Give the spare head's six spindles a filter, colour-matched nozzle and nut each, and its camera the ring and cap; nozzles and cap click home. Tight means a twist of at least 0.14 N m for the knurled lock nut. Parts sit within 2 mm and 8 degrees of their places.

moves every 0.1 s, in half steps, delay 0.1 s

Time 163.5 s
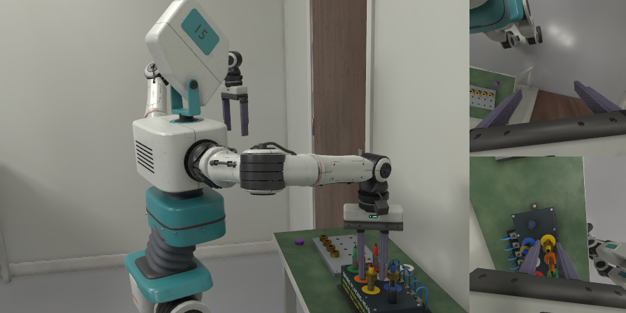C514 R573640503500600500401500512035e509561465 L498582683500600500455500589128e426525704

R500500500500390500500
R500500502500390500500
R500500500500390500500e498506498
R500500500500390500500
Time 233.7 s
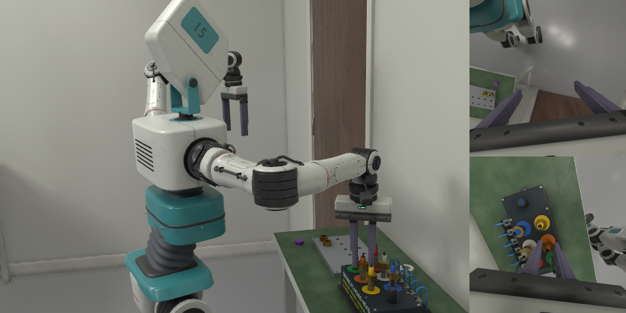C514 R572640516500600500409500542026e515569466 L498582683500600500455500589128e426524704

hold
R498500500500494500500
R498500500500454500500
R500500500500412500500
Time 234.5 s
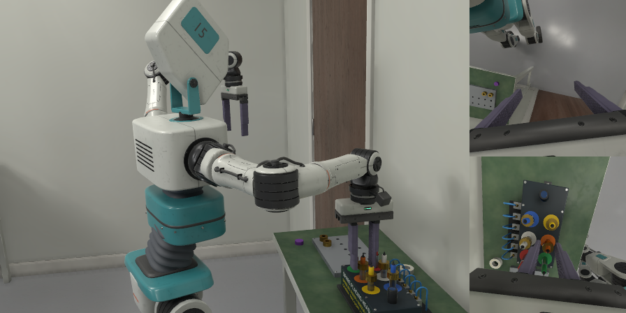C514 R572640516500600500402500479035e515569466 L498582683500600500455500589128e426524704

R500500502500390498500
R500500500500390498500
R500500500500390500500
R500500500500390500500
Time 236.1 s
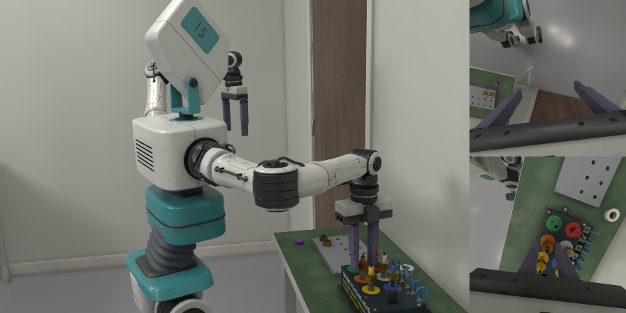C514 R572640516500600500593500537035e515569466 L498582683500600500455500589128e426524704

R500500500500390500500
R500500500500390500500
R500500500500390500500
R500500500500390500500e500506498
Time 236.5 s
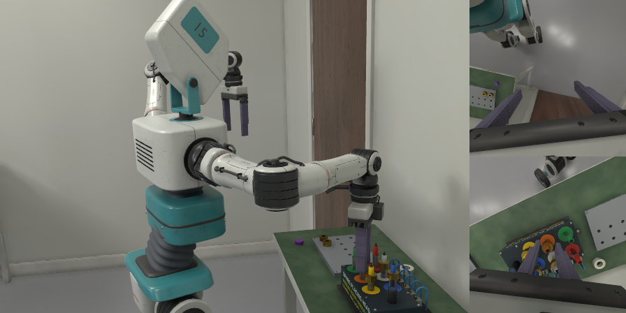C514 R572640516500600500536500593035e515569466 L498582683500600500455500589128e426524704

R500500500500390500500
R500500500500396500500
R500500500500434500500
hold
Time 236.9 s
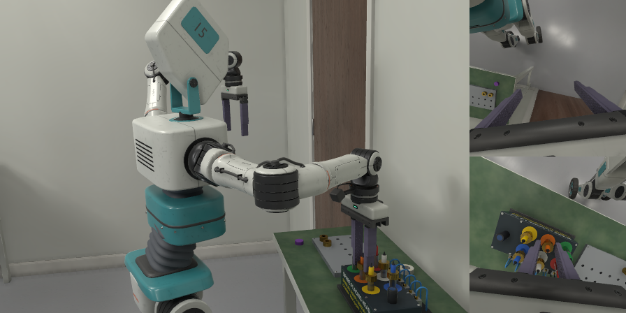C514 R572640516500600500457500590035e515570466 L498582683500600500455500589128e426524704

hold
R500500500500500500482
hold
hold
hold
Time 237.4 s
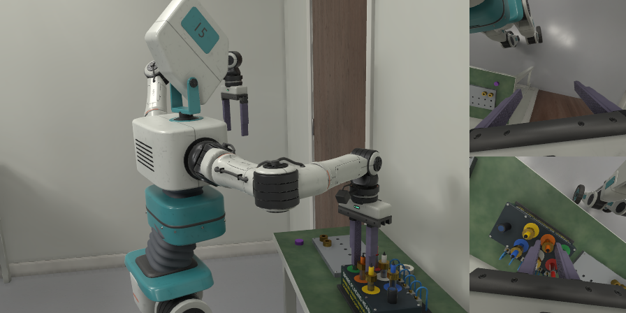C514 R572640516500600501448499585035e516570466 L498582683500600500455500589128e426524704

hold
hold
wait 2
R500500500500546500500
R500500500500592500500
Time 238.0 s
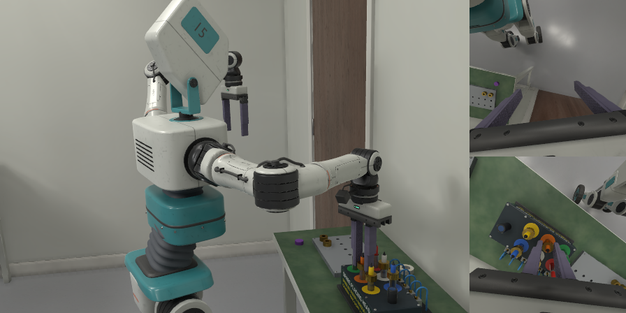C514 R572640516500600500452500587026e516570466 L498582683500600500455500589128e426524704

R500500500500610500500
R500500500500610500500
R500500500500610500500
R500500502500610500500
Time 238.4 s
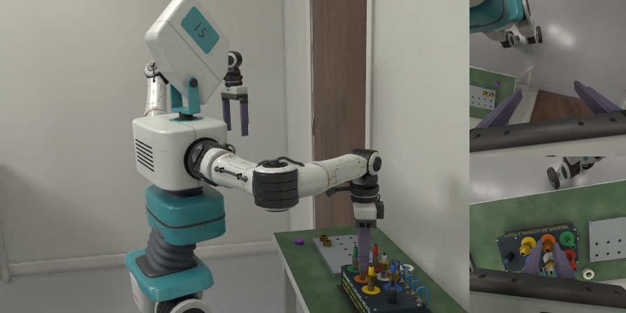C514 R572640516500600500530500595026e515569466 L498582683500600500455500589128e426524704

R500500502500612500500
R500500502500610502500
R500500502500610502500e504508500
R500500502500610500500
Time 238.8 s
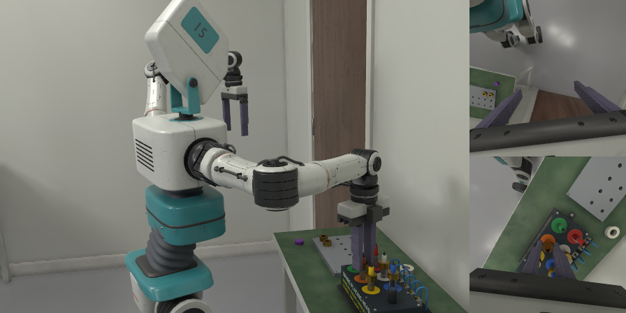C514 R572640516500600500591500542026e515569466 L498582683500600500455500589128e426524704

R500500502500610500500
R500500502500610500500
R502500502500610500500
R502500502502612500500
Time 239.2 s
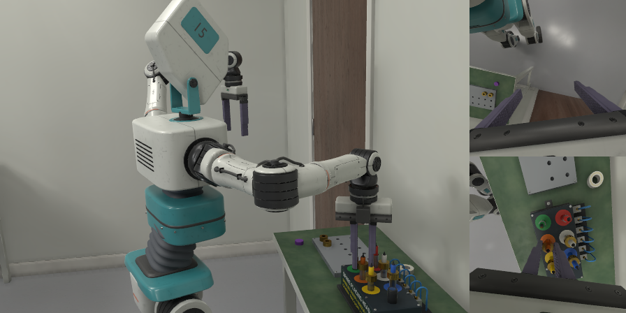C514 R572640516500600500592500462026e515569466 L498582683500600500455500589128e426524704

R502500502502612500500
R502500502500610500500
R502500502500610500500
R504500502500610500500
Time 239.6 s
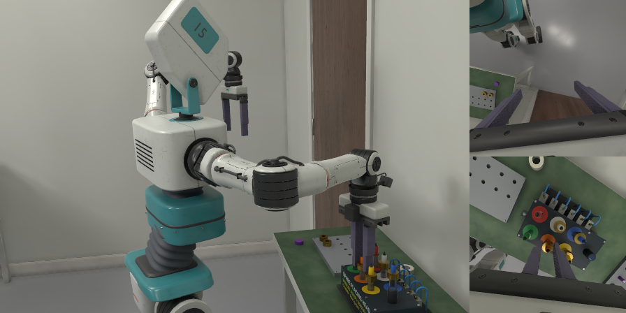C514 R571640516500600500534500406026e515569466 L498582683500600500455500589128e426524704

R504500502500610500500
R504500500500610500500e502504500
R504500500500612498500
R504500500500612498500
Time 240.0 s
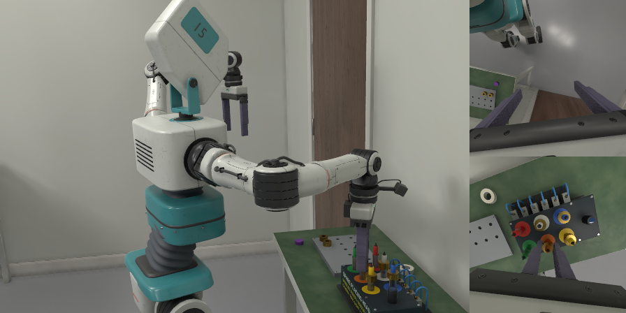C514 R571640516500600500454500411026e516569466 L498582683500600500455500589128e426524704

R504500500500610500500
R502500500500610500500
R502500500500610500500
R502500498500610500500
